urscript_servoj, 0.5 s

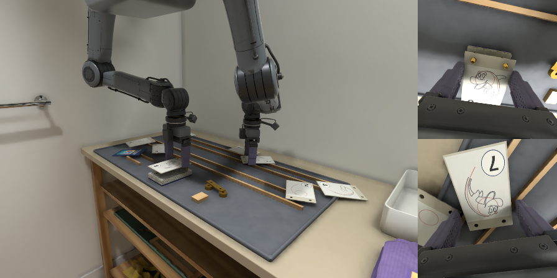R joints 12 9 -30 74 -53 -73 -54, 396 -96 29, 0 0 -100, -71 -70 0, 94. L joints -6 22 -68 106 -22 -83 -89, 118 10 61, 0 0 -100, -1 -100 0, 79. Torso joints 622. Base. Camera -378 -634 372, 68 68 -28, 71 -71 1
servoj([0.2033, 0.1556, -0.5268, 1.2883, -0.9216, -1.2757, -0.9471]) # right
rq_move(1) # right
servoj([-0.1035, 0.3868, -1.1798, 1.8580, -0.3894, -1.4467, -1.5563]) # left
rq_move(41) # left
set_torso([0.622])
set_base([0.000, 0.000, 0.0000])

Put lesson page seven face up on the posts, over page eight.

servoj([0.2052, 0.1575, -0.5335, 1.2830, -0.9142, -1.2740, -0.9478]) # right
rq_move(0) # right
servoj([-0.0873, 0.3849, -1.2190, 1.7978, -0.2707, -1.3950, -1.6406]) # left
rq_move(63) # left
